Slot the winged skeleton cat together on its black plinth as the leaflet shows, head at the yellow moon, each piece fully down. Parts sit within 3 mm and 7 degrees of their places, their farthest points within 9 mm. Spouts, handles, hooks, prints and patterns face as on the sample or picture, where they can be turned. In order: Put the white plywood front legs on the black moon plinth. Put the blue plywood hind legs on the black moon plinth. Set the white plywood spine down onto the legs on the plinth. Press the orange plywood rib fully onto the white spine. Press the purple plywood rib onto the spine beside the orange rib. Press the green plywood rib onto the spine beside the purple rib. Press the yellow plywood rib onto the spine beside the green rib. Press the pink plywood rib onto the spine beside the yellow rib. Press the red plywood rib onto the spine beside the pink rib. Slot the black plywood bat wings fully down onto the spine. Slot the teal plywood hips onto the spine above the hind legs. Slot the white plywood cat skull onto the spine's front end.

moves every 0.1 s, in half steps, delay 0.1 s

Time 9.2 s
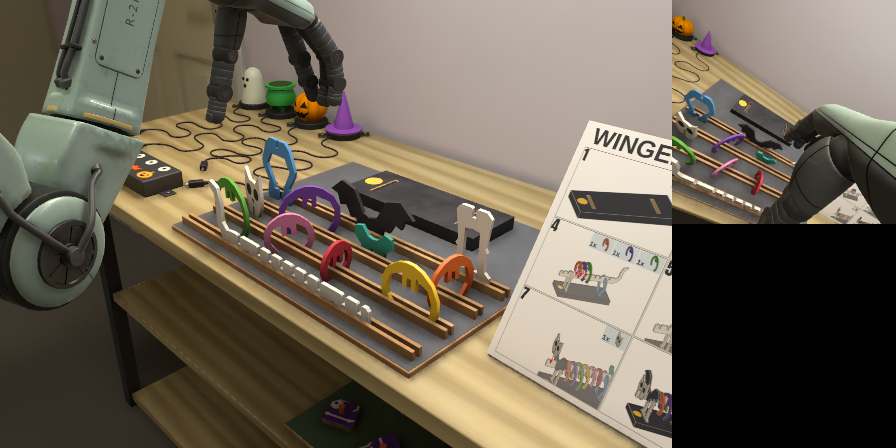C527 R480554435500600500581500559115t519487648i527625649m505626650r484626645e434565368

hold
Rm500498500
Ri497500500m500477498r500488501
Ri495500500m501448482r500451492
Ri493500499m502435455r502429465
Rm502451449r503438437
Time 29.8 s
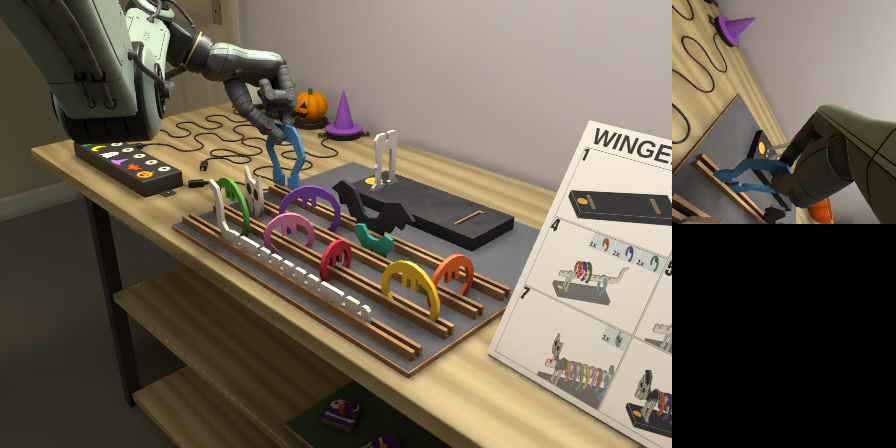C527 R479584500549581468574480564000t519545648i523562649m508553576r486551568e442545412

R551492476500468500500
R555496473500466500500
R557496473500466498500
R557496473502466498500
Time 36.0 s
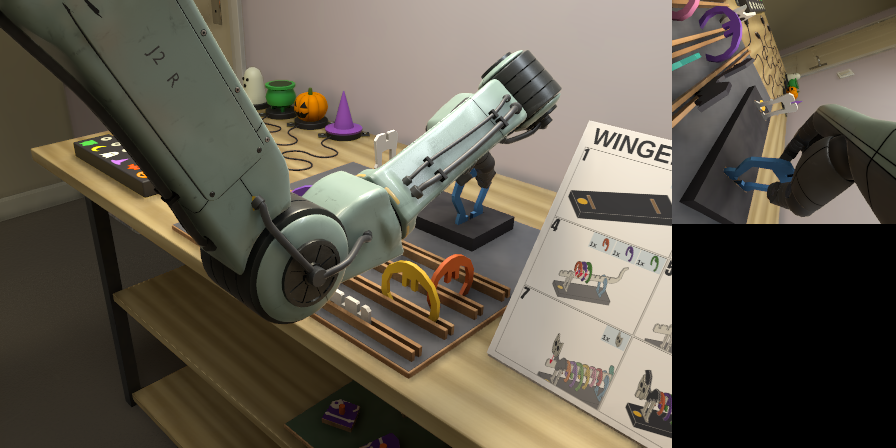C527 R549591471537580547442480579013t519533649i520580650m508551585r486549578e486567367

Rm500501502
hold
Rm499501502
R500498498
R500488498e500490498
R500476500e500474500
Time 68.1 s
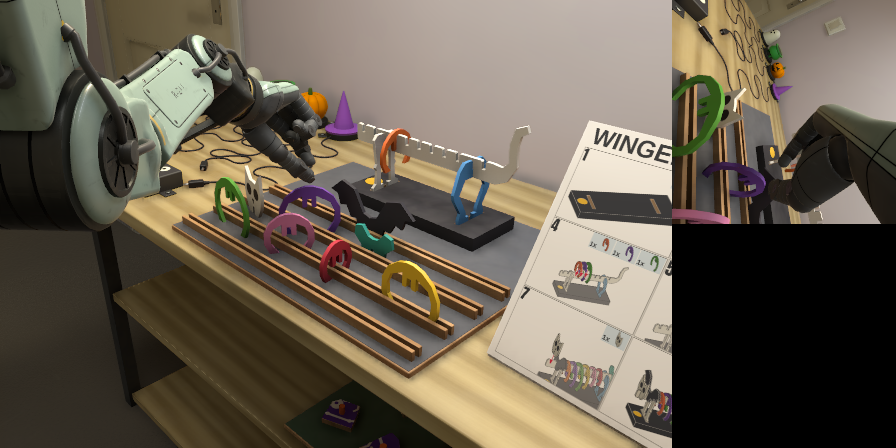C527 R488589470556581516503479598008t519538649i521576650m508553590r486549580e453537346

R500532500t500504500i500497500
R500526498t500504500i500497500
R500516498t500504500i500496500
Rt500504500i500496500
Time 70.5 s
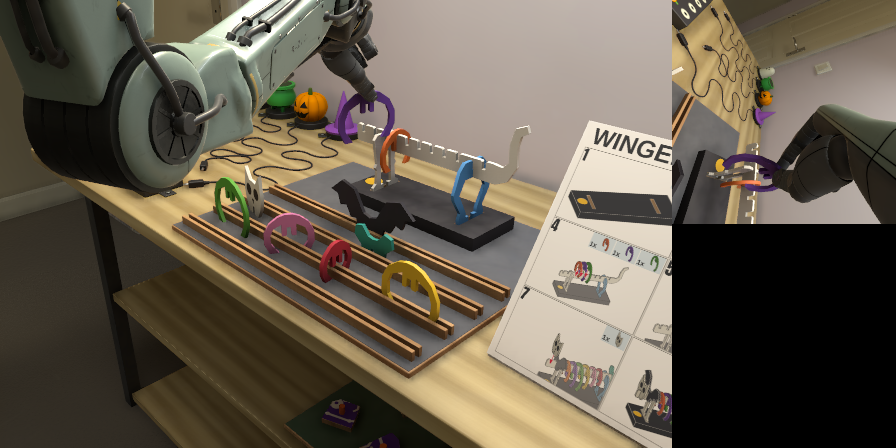C527 R514563486546579540461477589000t519549648i522567649m508554576r486551568e465534361

R569496536502468498500
R558518531502472500500
R541536521502480500500
R522550512502490498500
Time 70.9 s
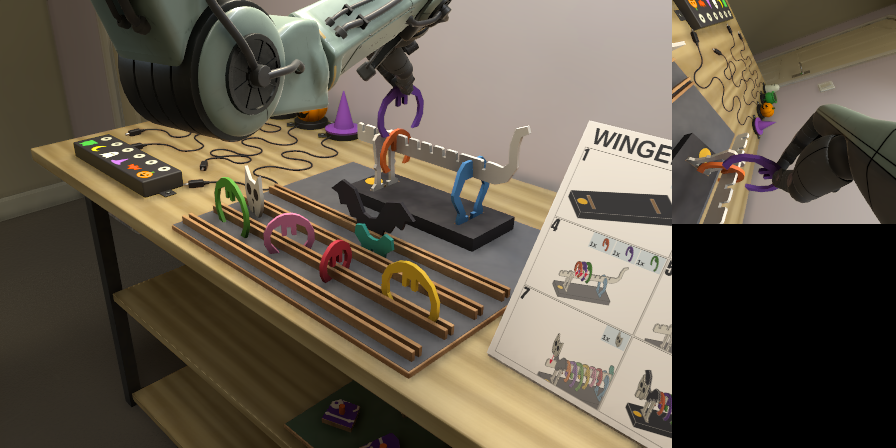C527 R526565493538578549445477580000t519549648i522567649m508554576r486551568e475529370

R508550503500496498500
R500538500
R500524500
hold
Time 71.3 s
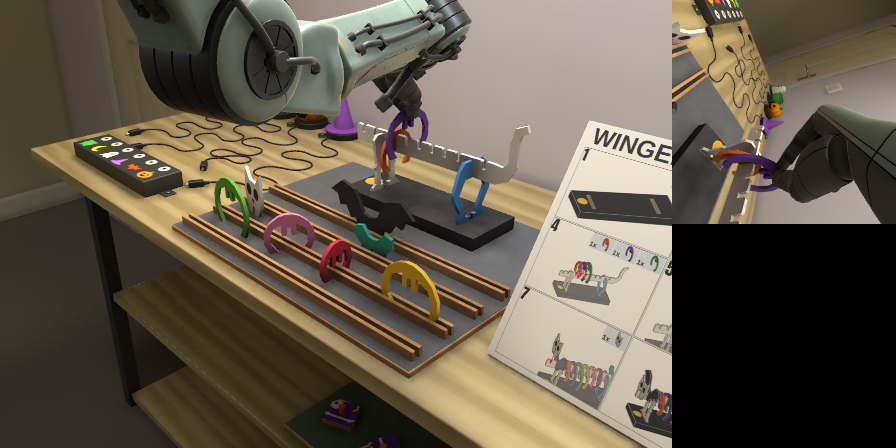C527 R528574494537578551442477578000t519549648i522567649m508554576r486551567e478527373

R500502500
hold
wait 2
R500500498498498498500
R500502498
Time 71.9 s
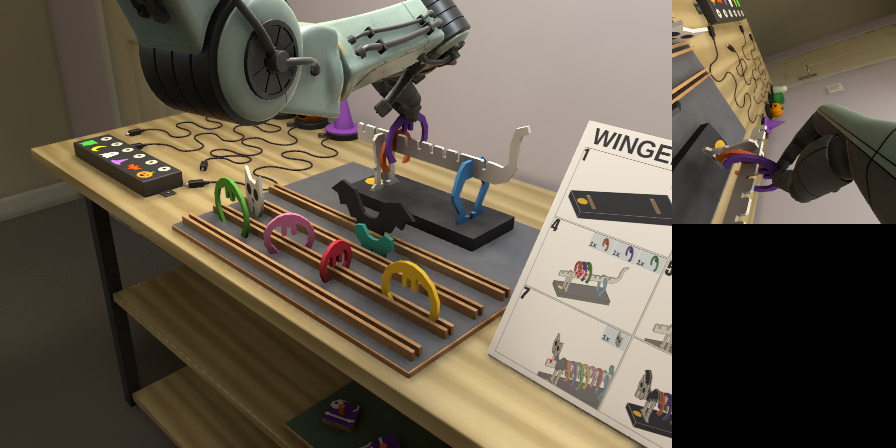C527 R528575494537578550442477578000t519549648i522567649m508554576r486551567e478527373

R500504500496496497500
R498506498493496495500
R498508500
R500512500
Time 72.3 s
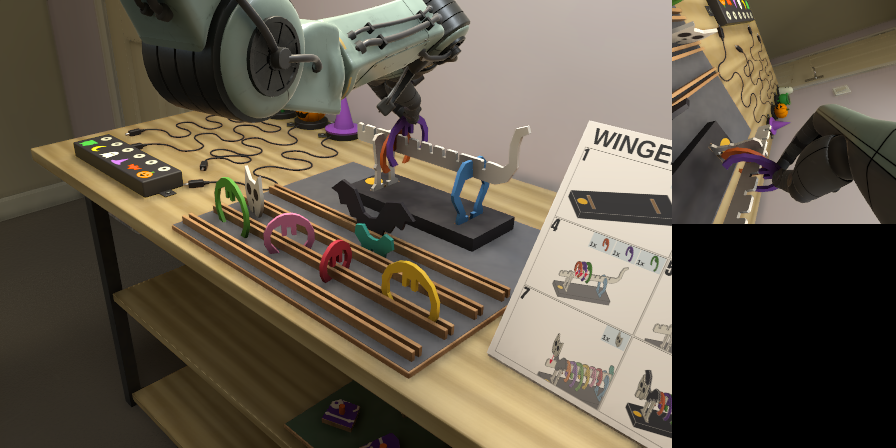C527 R527576493538579548439482577000t519549648i522567649m508554576r486551567e478527374

R502518500
R502524500
R502522500
R500520500
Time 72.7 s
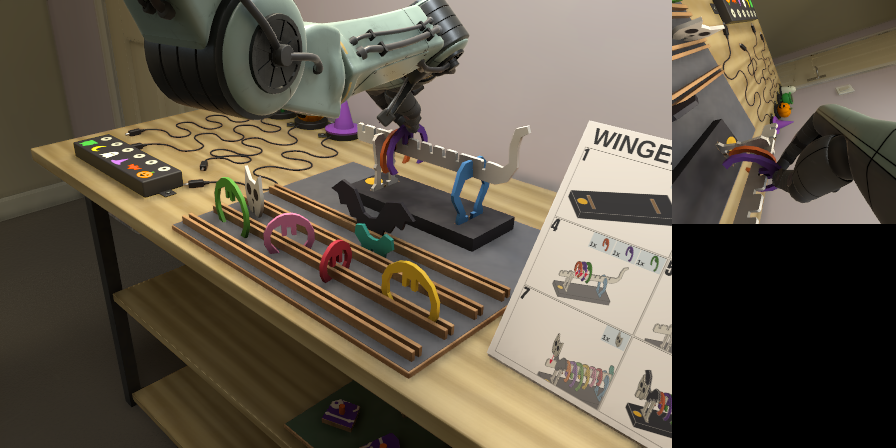C527 R528580493538578549439482577000t519549648i522567649m508554576r486551567e479527375

hold
R500506500
Rt506529486r500501500
hold
R500504500498500500500t504523490i504478490
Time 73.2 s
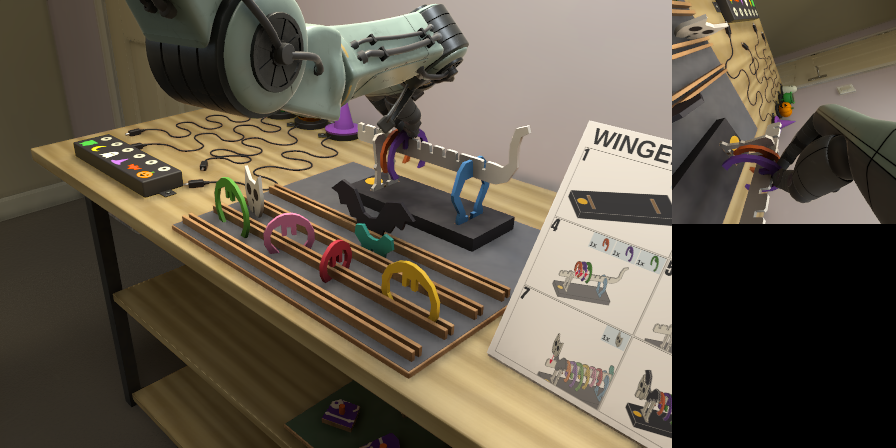C527 R528581493538578549439482577000t519550648i522567649m508554576r486551567e479526375

R498504502488500503500t501508497i501492497
R498502504477502507500t500499500i500501500r500499500
R501500506471504510500
R501496506471506510500t501499500
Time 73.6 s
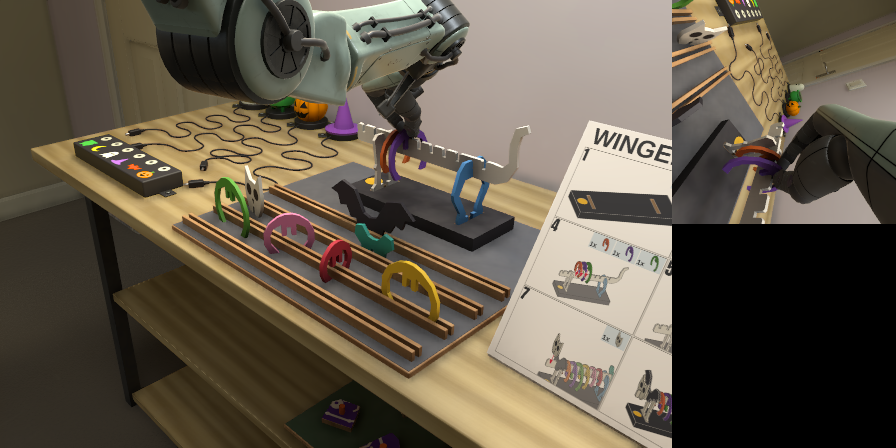C527 R528582494536584539440489579000t518549647i522569649m508554576r486551568e480525378

R499488506473506509500t501499500i500500499
R499480508473506507500t502497500i500502499
R497476510473504507500t501497500
R495480511475504507500
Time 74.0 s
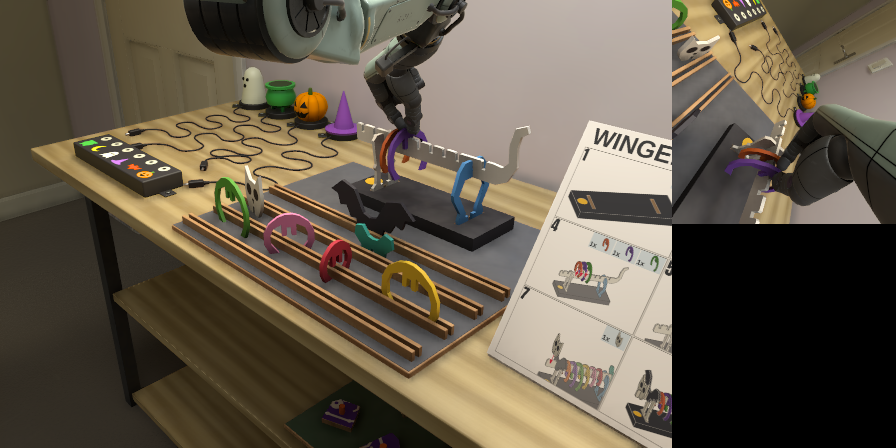C527 R528579494532593519444502583000t519546648i522571649m508554576r486551567e484519387

R497488506483504506500t500495500i499502501m500501504r500499504
Rt500496501m500499505r500498507
Rt501496501i500500501m499499510r500498509
Rr500499507
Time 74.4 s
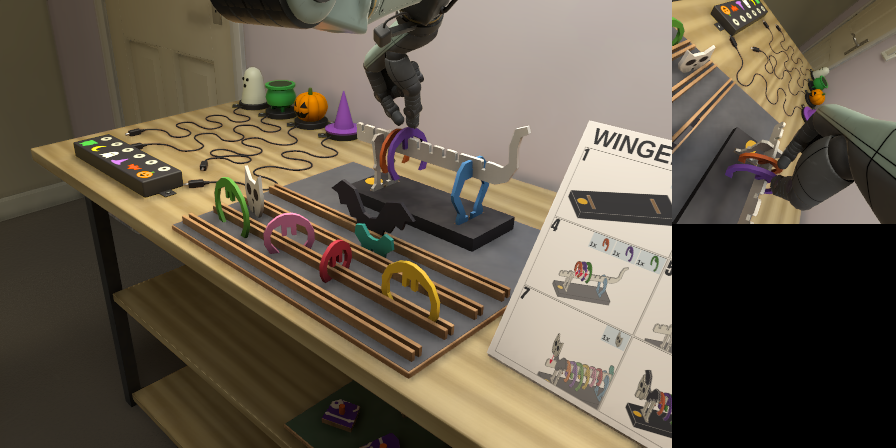C527 R527578495529595508446509583003t519541648i521573650m509553580r486549572e487513394

Rt500499500m500501505r500500505
R500500502t500499500i500500501m500500503r500500503
Rt500504500i500498500m500500504r500500502
Ri500496500
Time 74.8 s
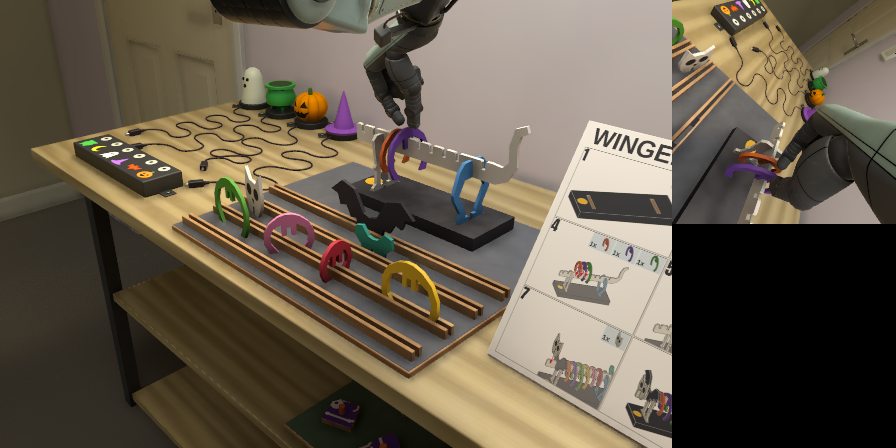C527 R527578495529595509446509583004t519540649i521573650m508553587r486548579e487513394

Ri500494500m500500502
Rt500504500
Rt500504500i501495500
Rt500504500i501494500
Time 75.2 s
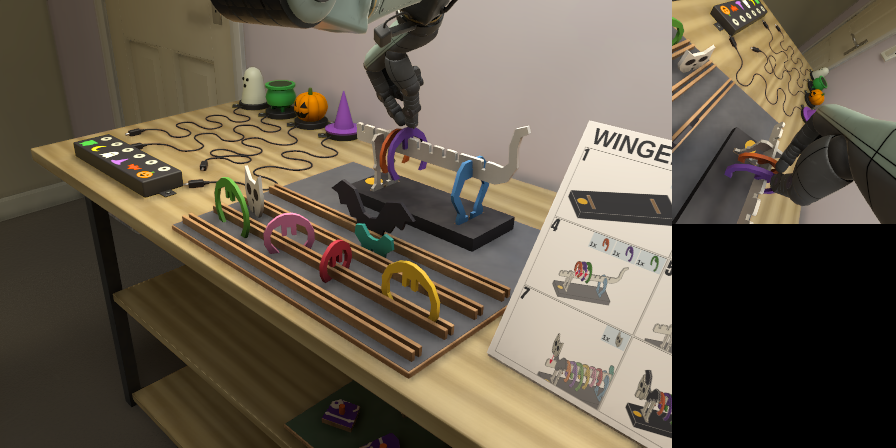C527 R527577495529595509446509583000t520546649i522567651m508553590r486548580e487513394

Rt500504500
Rt500502499i501496499
R500504498t501513496i502486495m500500497r500500498
R500510498t501518494i503482493m500499496r500500496
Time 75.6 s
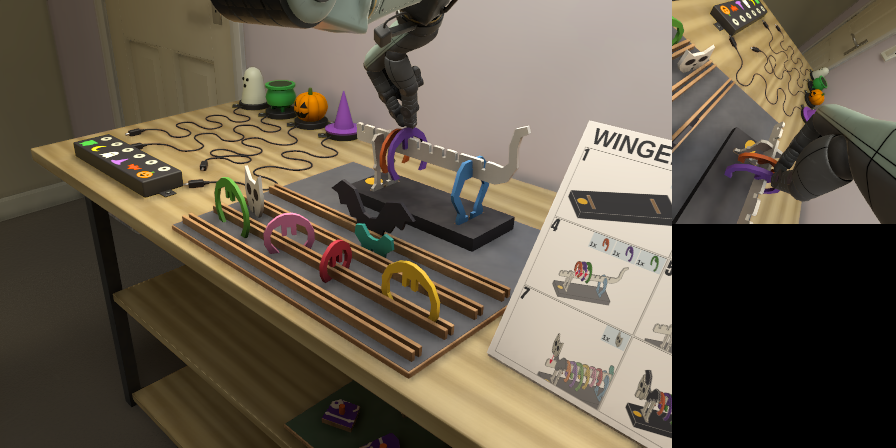C527 R527578495529595509446509583000t520547649i523563650m508553590r486548580e487513394

R500518498t500509497i501491497
R502526498t501506498i501494498m500500496r500500496
R502530498m500500496r500500497
R502528498500498500500r500501498
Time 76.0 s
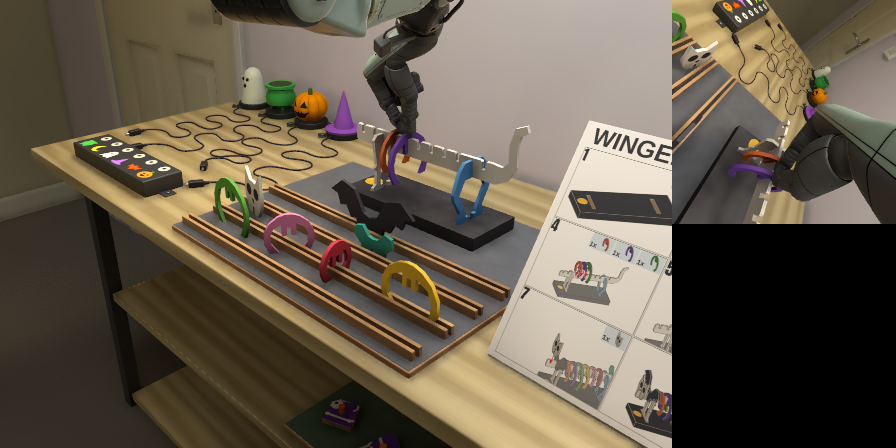C527 R527581495529595509446509583000t519549648i523561650m508552585r486549575e487513394

R502528496m500500499r500501500
R501528494498500500500m500501501
Rm500501502r500500502
hold
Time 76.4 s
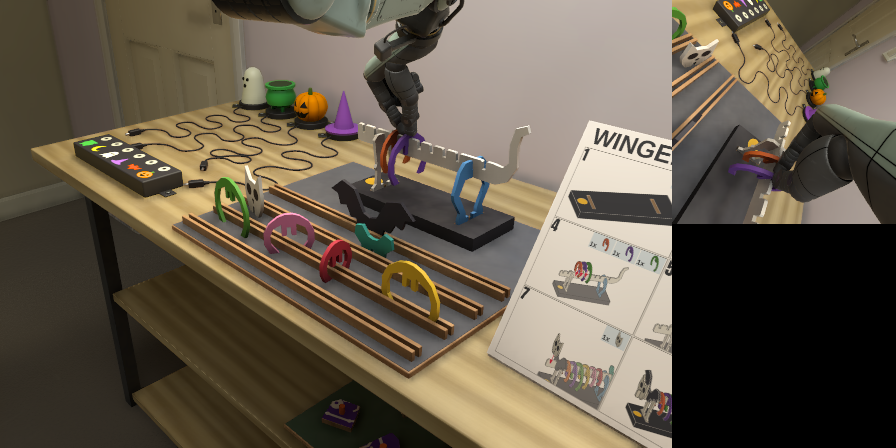C527 R527581495530595511445508583000t518548648i523560650m508552583r486550574e487512395

hold
R502516496t501505498i500498499m500500501
R500502496498502500500t501498500i499506501m500499503r500499502
R492484497500506500500t501488501i498515501m500500504r500499504
R479468496504512500500t501485501i498517501m500500504
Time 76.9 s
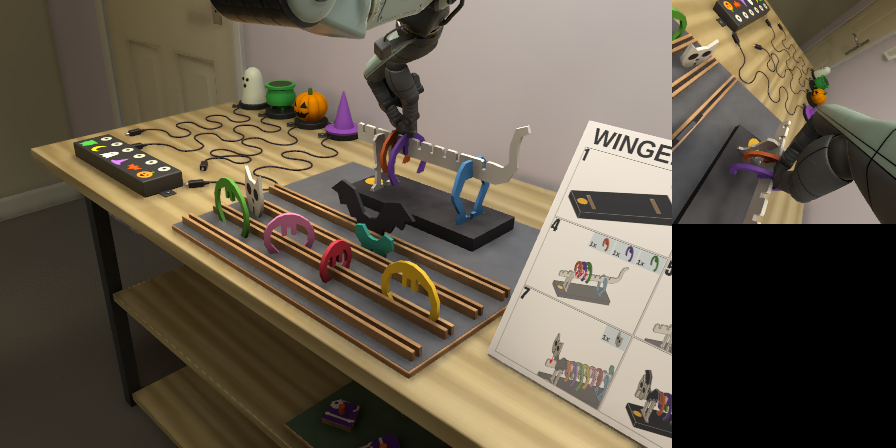C527 R527581495530595510446508583000t518548648i522562650m508553585r486549576e487513394

R465468492506520497500
R454480487506528497500i499506500r500500501
R450494488506532497500
R450504488506534497500
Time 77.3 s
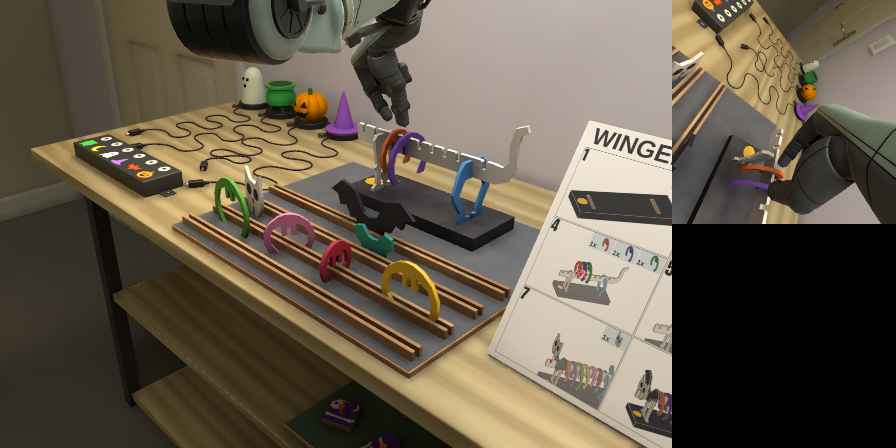C527 R519575493532594508461505592012t519534649i520578651m508553589r486548579e476522385

R448508486504536498500
R448508486504536498500
R448506486505534495500
R448506486505534495500
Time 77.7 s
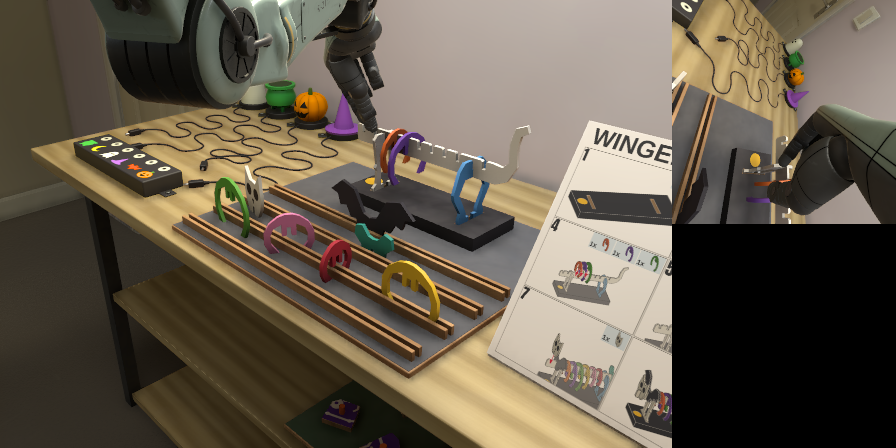C527 R509576490535594503484503599013t519533649i520578651m508553589r486548580e468527379

R448508486506534497500
R448508486506536497500
R450508486506536497500
R450508486506534497500
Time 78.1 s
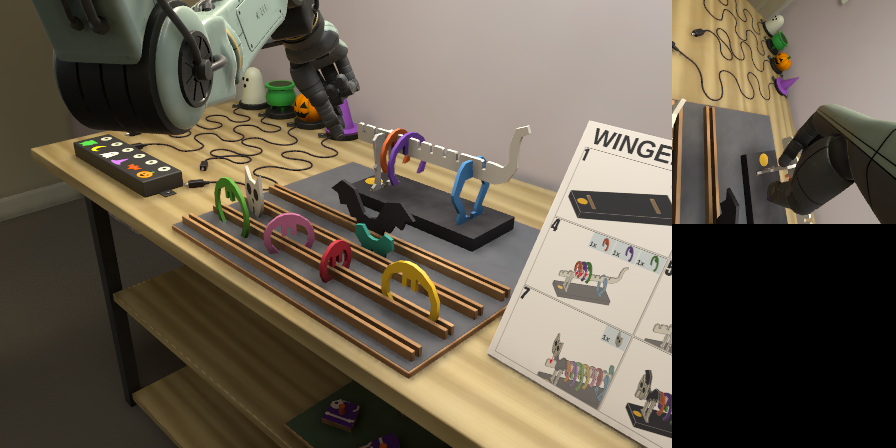C527 R498578487538593497511499599013t519533649i520578651m508553589r486548580e460530374

R448508488506534497500
R448506488506536497500
R450506486504536498500
R450506486504534498500
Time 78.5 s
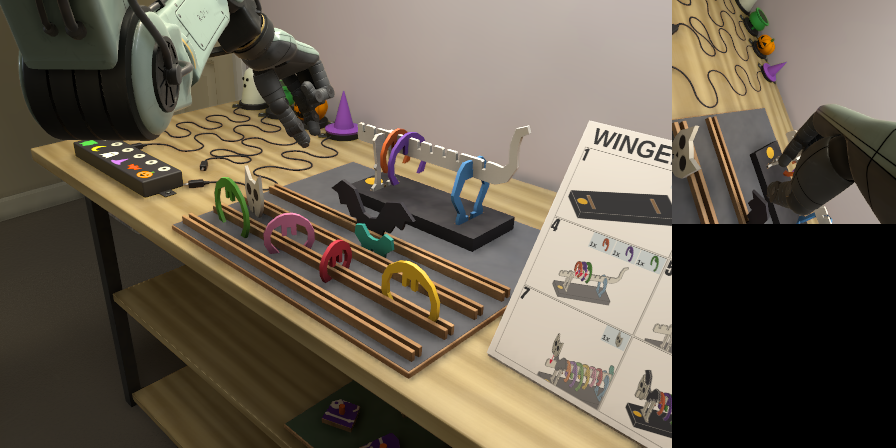C527 R487579483538592492537493593013t519533649i520578651m508553589r486548580e454531373

R450508488506534497500
R450506488506536497500
R450506486504536500500
R450506486504534500500
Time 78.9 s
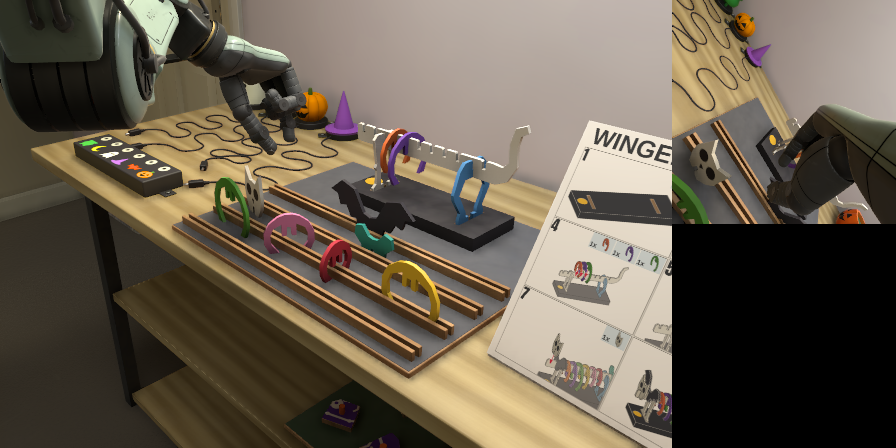C527 R475581480537592485562488577013t519533649i520578651m508553589r486548580e447529378

R450508488506534497500
R452508488506534497500
R454506487504532498500
R460508489502528498500
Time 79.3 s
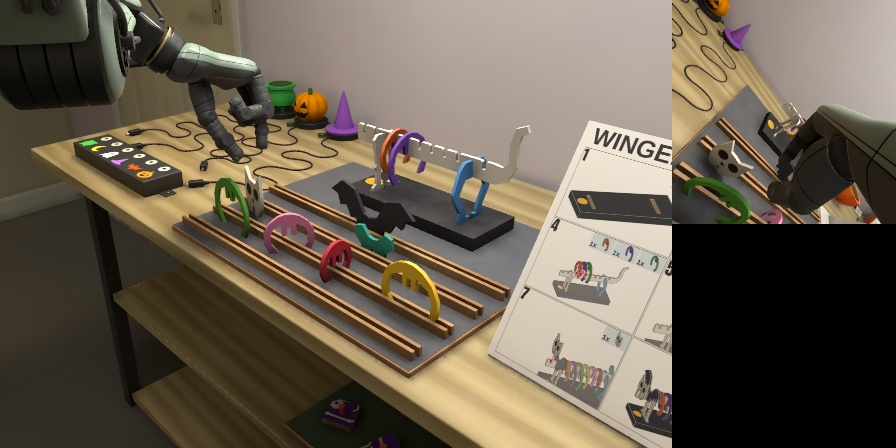C527 R464582477534592480580483558013t519533649i520578651m508553589r486548580e441525384

R471510491502520500500
R483508494502512500500
R494502497500506500500
hold
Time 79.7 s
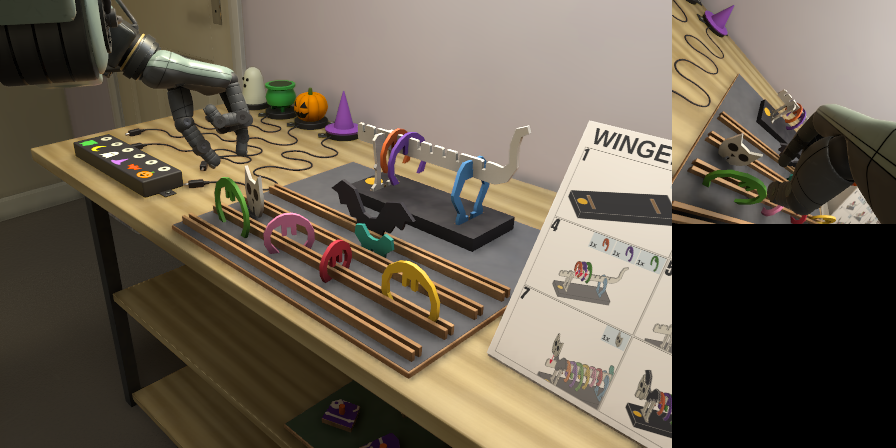C527 R458584475532592478586481547013t519533649i520578651m508553589r486548580e438523388

R500500500
hold
hold
hold
R500514500t500505500i501495500
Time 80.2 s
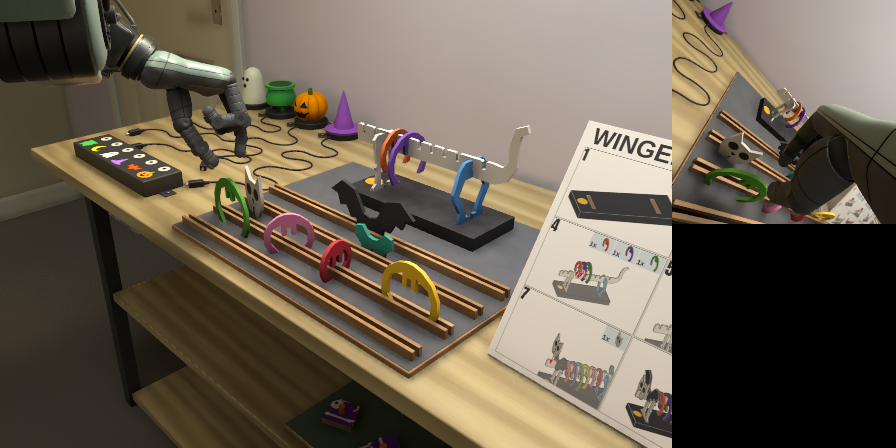C527 R458584475532592477587482546013t519533649i520578651m508553589r486548580e438523388

R500528500t500506500i501493500
R500534500t500506500
R500536502t500505500i501493500
R500530500t500505500i501494500
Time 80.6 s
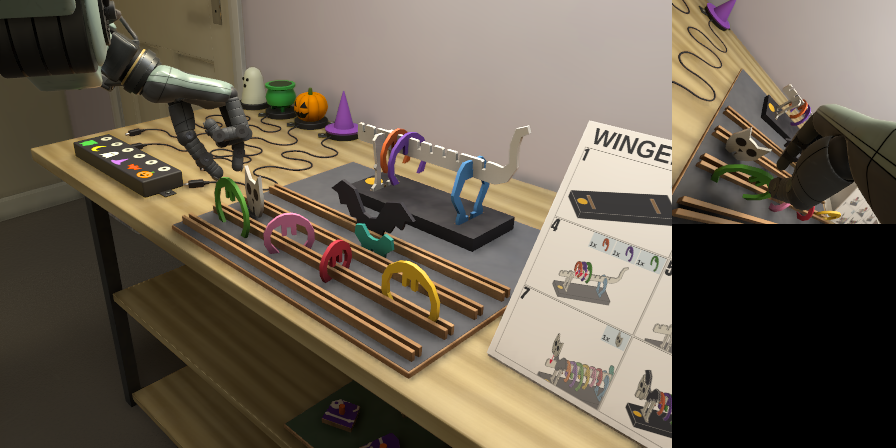C527 R458590475532592477587482546004t520539649i521572651m508553589r486548580e438522389

R500520500t500505500i501493500
R500510500t500505500i501493500
Rt500505500
Rt501507498i501492497
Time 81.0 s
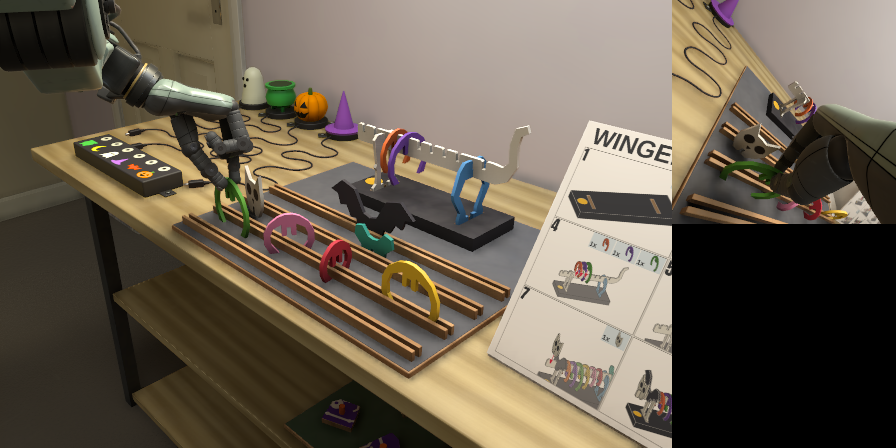C527 R458594475532592477587482546000t519544649i522566651m508553589r486548580e437521391

R500502498t502519493i503480492m500500497r500501497
Rt504531486i506470485m500500496r500500496
Rt505536483i506470483
R500500500i506471484m500500496r500500497
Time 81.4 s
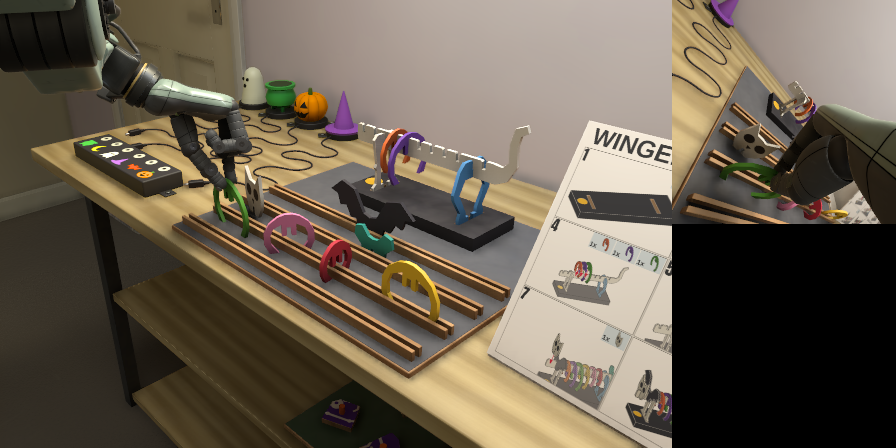C527 R458594475532592477587482546000t519544649i522562650m508553586r486549577e437521391

R500492500t505533484m500500496r500500497
R502482500t505531486i506468483r500500497
R508468501500496500500t506531486m500500496r500501497
R516454502500490500500m500500496r500501497
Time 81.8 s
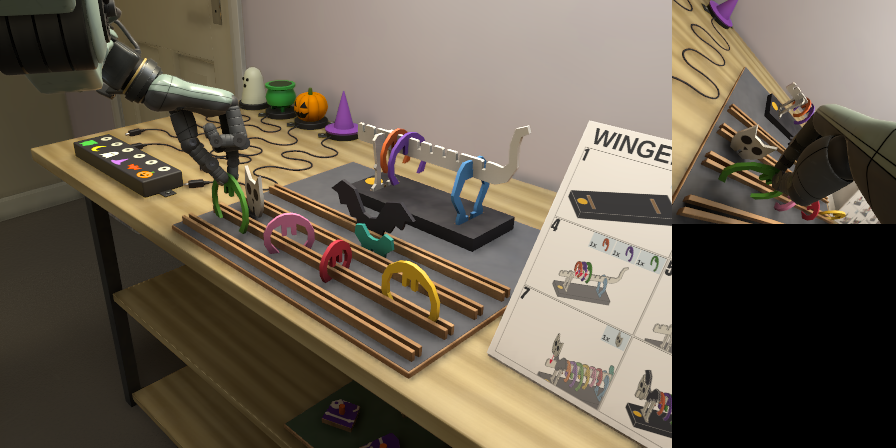C527 R458591475532592477587482547000t518546648i523563650m508553582r486548573e438522390

R527446505500482500500
R539444507500474500500m500500497r500501497
R547442508500468498500
R551442508500466498500m500501498r500501498
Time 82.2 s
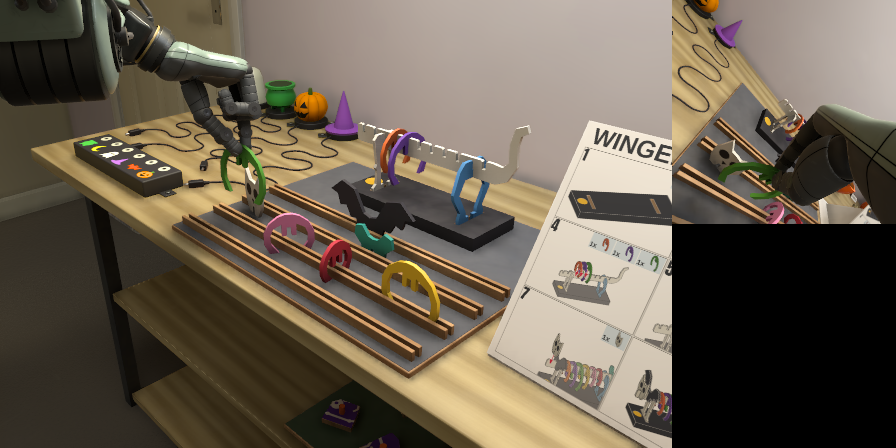C527 R466578477535592483576482562000t519546648i523563650m508553577r486550569e443528380

R553450508500466498500m500501498r500501498
R553460508500464496500
R553470508502464496500
R553480508502466498500
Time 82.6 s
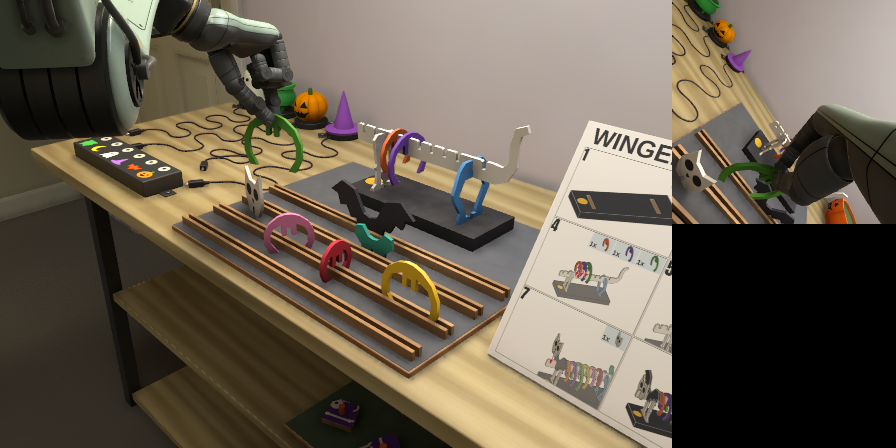C527 R477569479540591492559482579000t519546648i523563650m508554576r486551567e448531373

R553486508500466500500
R554486510500464500500
R554486510502464498500
R553486508502466498500
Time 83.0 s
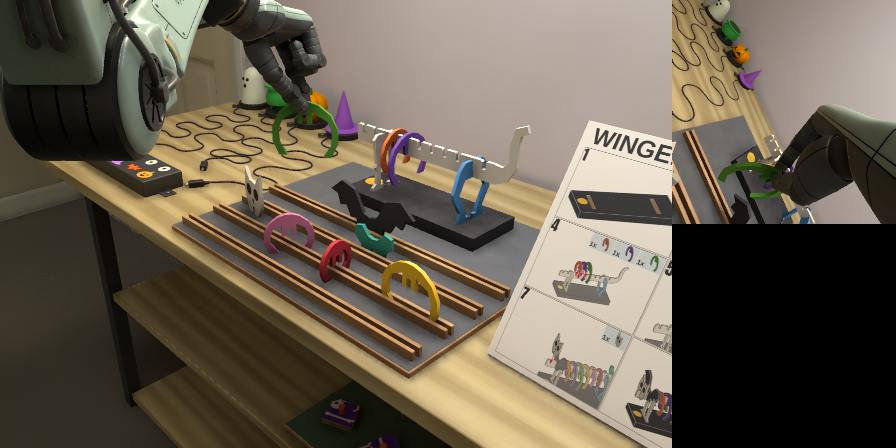C527 R490565482541591504533481593000t519546648i523563650m508554576r486551567e454533366

R553486506500466498500
R553486508500464498500
R554486510502464498500
R556484509502466500500
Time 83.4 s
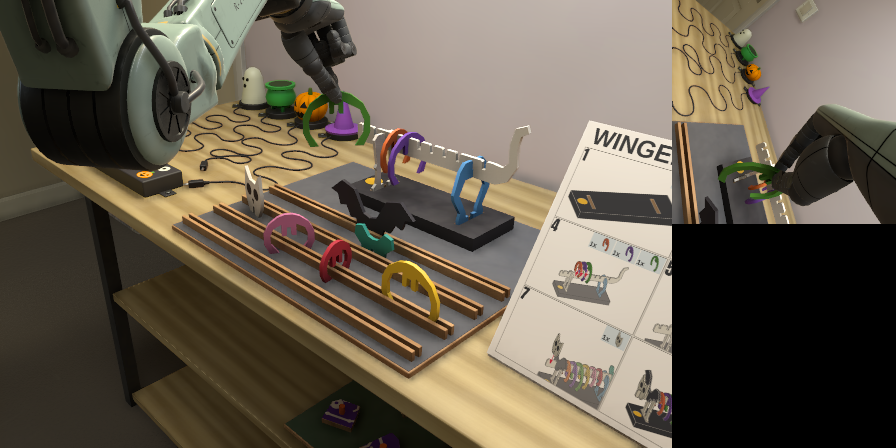C527 R500563484540591513510481598000t519546648i523563650m508554576r486551567e458534364

R556484509500466500500
R555486507500464498500t507532485r500501500
R555490507500464498500
R556492509500464500500
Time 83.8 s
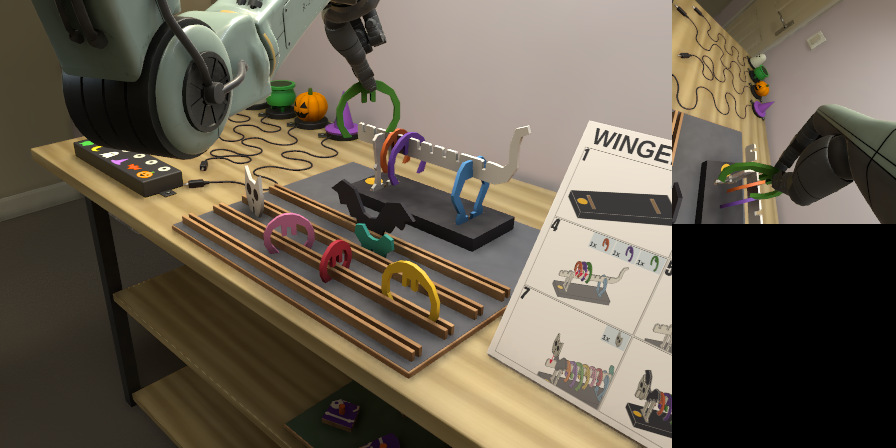C527 R512559486536590524484481597000t519546648i523563650m508554576r486552567e465532367

R554496510500464500500
R554502510500466498500
R554510510500466498500
R549514508500468500500
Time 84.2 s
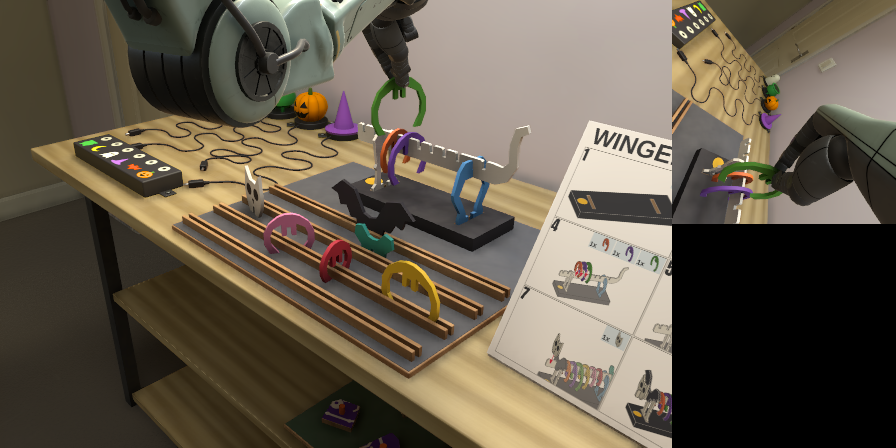C527 R524559489529590532459481589000t519546648i523563650m508554576r486552567e476528374

R539526505500476500500
R527538503500484500500
R512550503500492500500
R504552502
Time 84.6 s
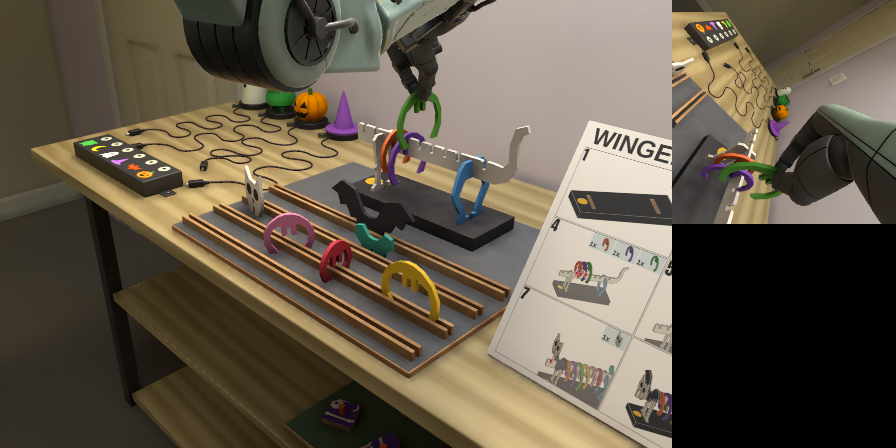C527 R531566490523590537444481581000t519546648i523563650m508554576r486552567e485522379

R500542500
R500528498500500498500
R500514498
hold
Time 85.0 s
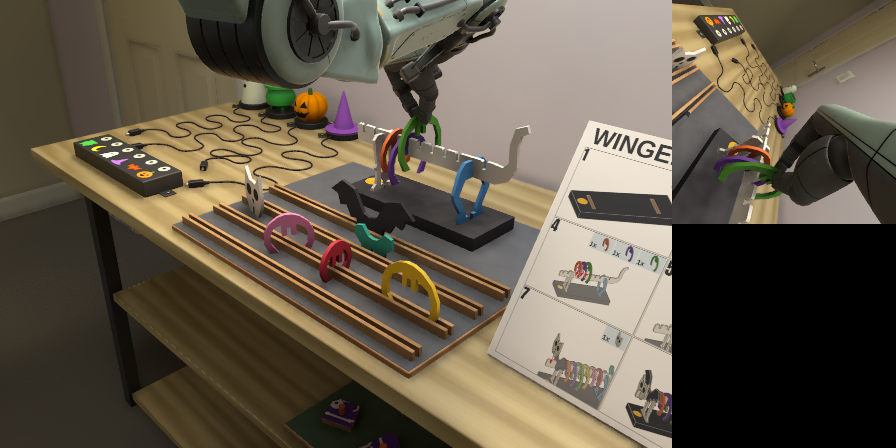C527 R532575490524590537444482581000t519546648i523563650m508554576r486552567e486522380

Rt508532485
hold
hold
R500500498502500502500
R500502498504502502500
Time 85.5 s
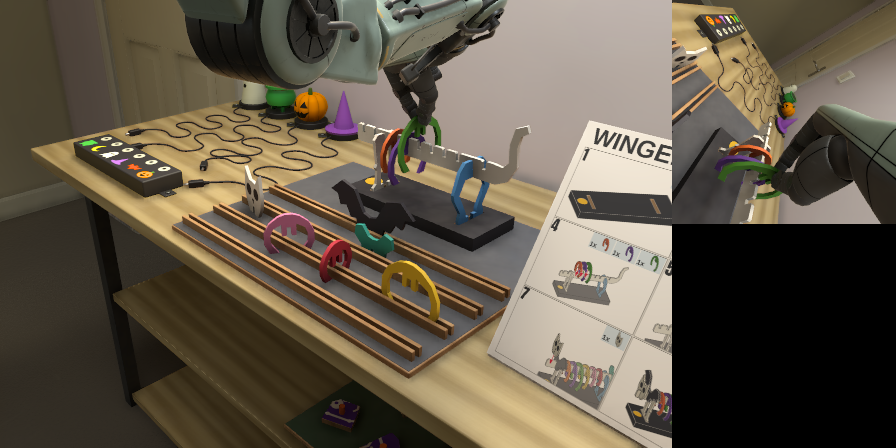C527 R531575490524590537444482581000t519546648i523563650m508554576r486552567e486522380

R502504496504504502500
R502506496504504502500
R500510496
R500514498
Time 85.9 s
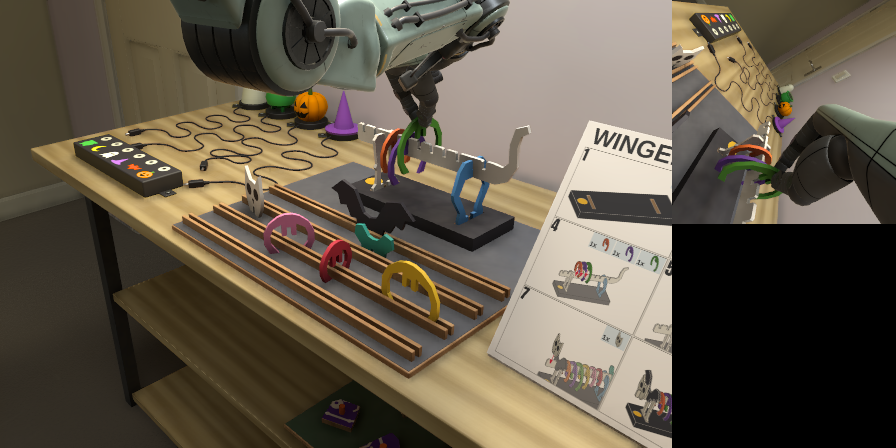C527 R532575490523589539446479581000t519546648i523563650m508554576r486552567e485523378

R500518500
R500522500
R500522500
R500520500
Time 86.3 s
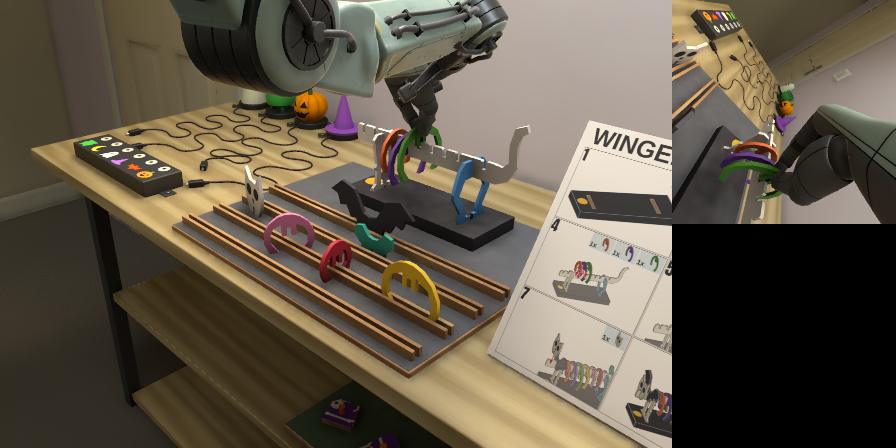C527 R532579489523589539446478581000t519546648i523563650m508554576r486552567e485523378

hold
R500506500
hold
hold
R500506502492500499500t504516494i502483493
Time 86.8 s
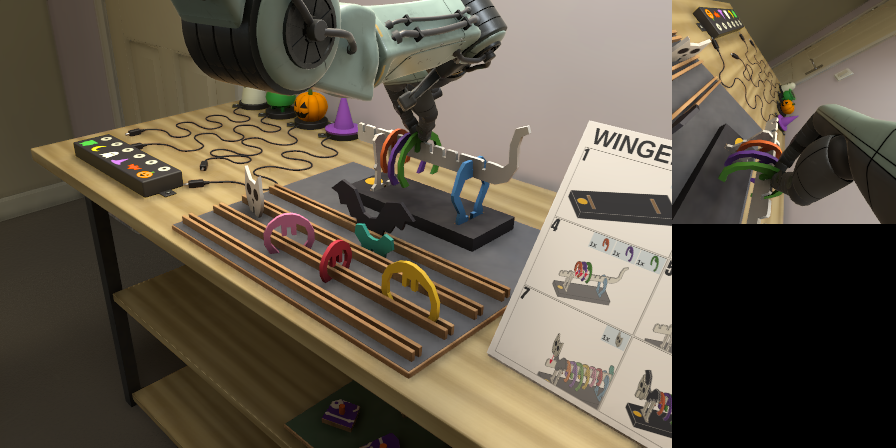C527 R532581489524589539446478581000t519546648i523564650m508554576r486552567e486523378

R498504504482500498500t500499500i500499500
R499502506477500497500i501500500
R501498506477500495500i501500500
R498490504477500495500t501499500i501500499
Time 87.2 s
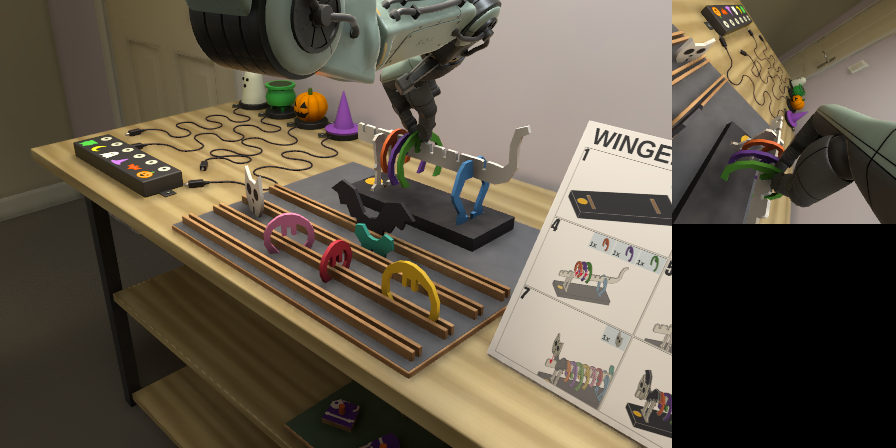C527 R532581490526593526446492584000t519544648i523566651m508554576r486552567e487520384

R499482506477500497500i500500499
R497478508479500496500t500496500i499505499m500500501r500500501
R495482507481500496500t500494500i498509499m500500502r500498505
R497490504488500497500t500495500i498507500m500499509r500499506
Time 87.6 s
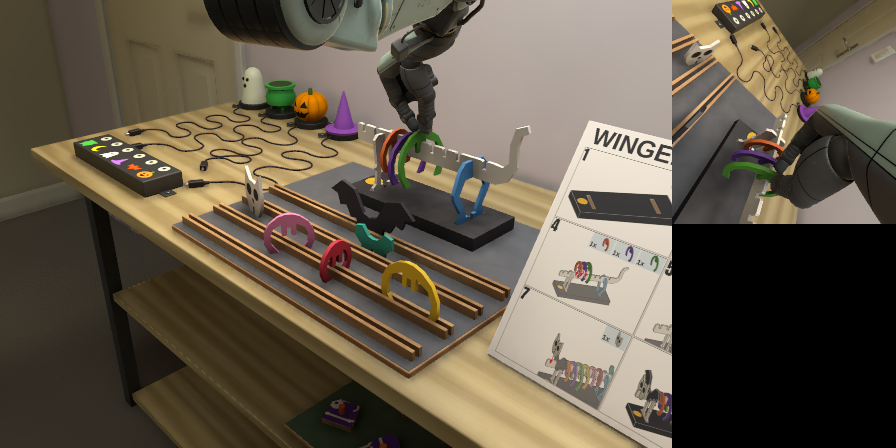C527 R531578491529595513446505584000t519542648i522568650m508554576r486552568e488516389

Rt501498500m500499506r500499506
Rm500499509r500499506
Rm500500506r500498505
Ri500499500m500500506r500498505
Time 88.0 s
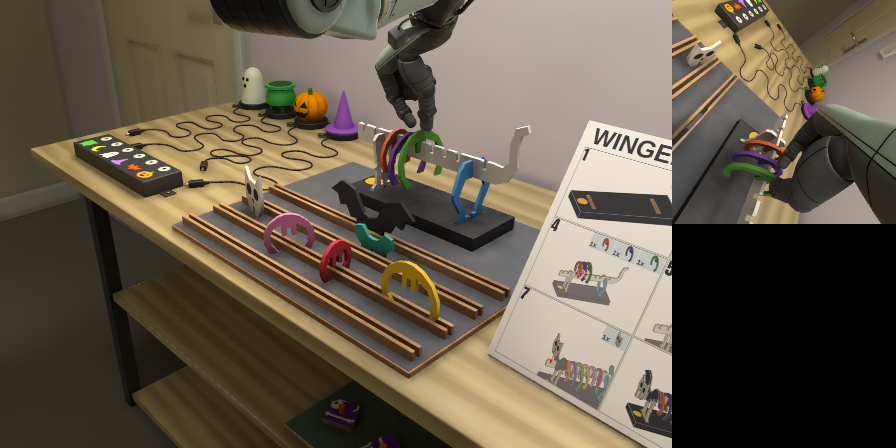C527 R531577491529595509446509583005t520539648i521574650m508552585r486550576e488515391

Rt500503500i501496500
hold
Ri501496500
Rt500503500i500496500
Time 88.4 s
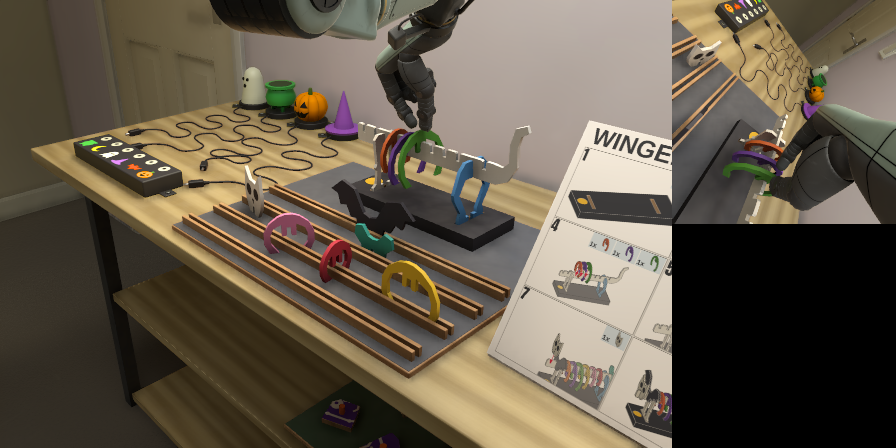C527 R531577491529595509446509583001t520541648i522570650m508553589r486548579e488515391

Ri500496500
Rt500503500i500496500
Rt500503500i501495500
hold
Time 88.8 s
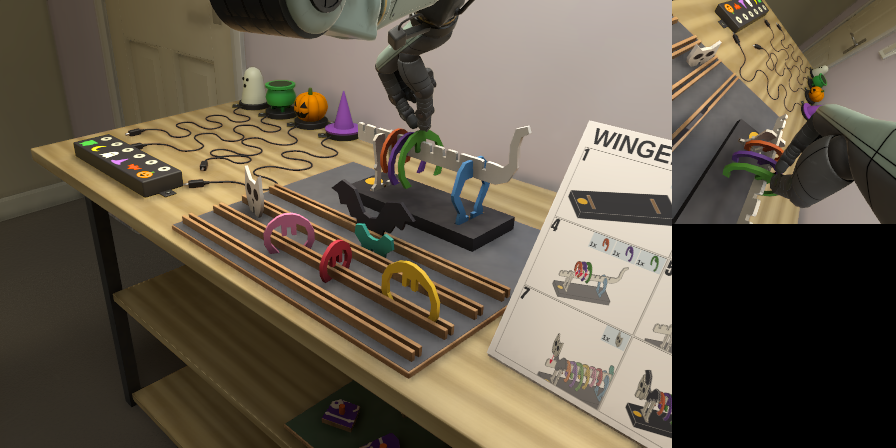C527 R531577491529595509446509583000t520544648i522566650m508553589r486548580e488515391

Rt499503501i500497500
Rt500503501i500498500
R500506498t500504500
R502514498t500504499i501495499
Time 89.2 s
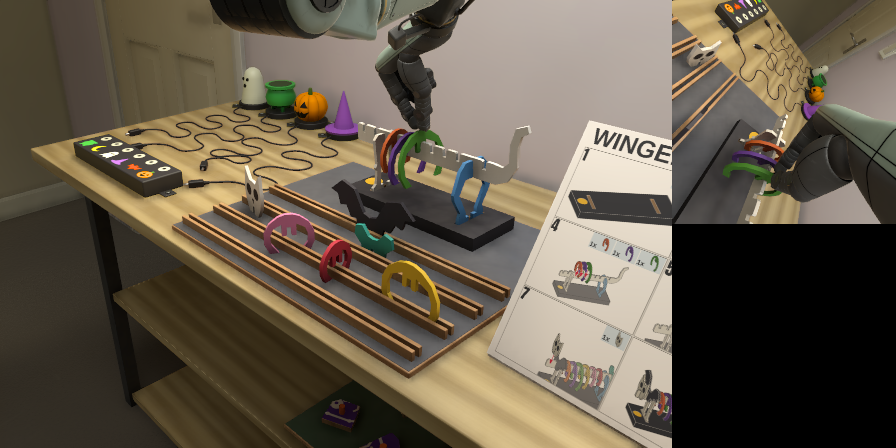C527 R531577491529595509446509583000t520546649i522564651m508553589r486548580e488515391

R502524498t501514495i502485495m500500498r500500498
R502530498t501509497i502490497m500500496r500500496
R502530498t501506498i501493498
R502528498t501506498i501493498m500500497r500501497
